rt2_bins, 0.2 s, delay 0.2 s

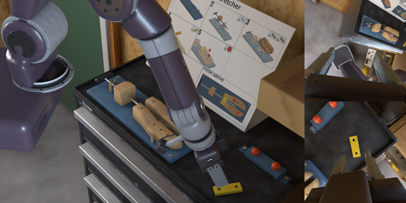R 52 -578 69, 14 -34 -93, -94 -34 -2, 46. L 334 12 324, 11 -42 -90, -54 -79 30, 94. Base. Camera -737 -585 917, 76 15 -63, 19 -98 -1

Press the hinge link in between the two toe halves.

0 128 128 128 129 128 129 130 128 128 128 128 128 128 0 128 128 128
